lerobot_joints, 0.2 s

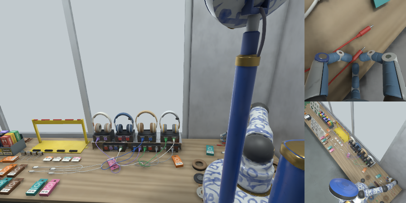R joints 30 77 17 55 10 56 -50, 638 -117 3, 8 43 -90, 94 28 21, 19, tips 0 -17 131, 16 10 132, -14 9 131. Torso joints 590. Base. Camera -516 375 784, 94 7 -33, 6 -100 -4
{"j1.pos": 29.8, "j2.pos": 77.5, "j3.pos": 17.2, "j4.pos": 54.9, "j5.pos": 10.0, "j6.pos": 55.6, "j7.pos": -50.1, "grip.pos": 13, "thumb_x.pos": 0.0, "thumb_y.pos": -17.0, "thumb_z.pos": 130.9, "index_x.pos": 16.1, "index_y.pos": 9.9, "index_z.pos": 132.0, "middle_x.pos": -14.0, "middle_y.pos": 9.1, "middle_z.pos": 131.0, "t1.pos": 589.8, "forward.pos": 0.0, "left.pos": 0.0, "turn_left.pos": 0.0}

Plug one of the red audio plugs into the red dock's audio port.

{"j1.pos": 29.7, "j2.pos": 78.3, "j3.pos": 17.2, "j4.pos": 54.2, "j5.pos": 10.0, "j6.pos": 55.5, "j7.pos": -50.3, "grip.pos": 15, "thumb_x.pos": 0.0, "thumb_y.pos": -18.4, "thumb_z.pos": 132.8, "index_x.pos": 16.1, "index_y.pos": 9.5, "index_z.pos": 132.9, "middle_x.pos": -16.6, "middle_y.pos": 9.2, "middle_z.pos": 133.2, "t1.pos": 589.1, "forward.pos": 0.1, "left.pos": 0.1, "turn_left.pos": 0.0}
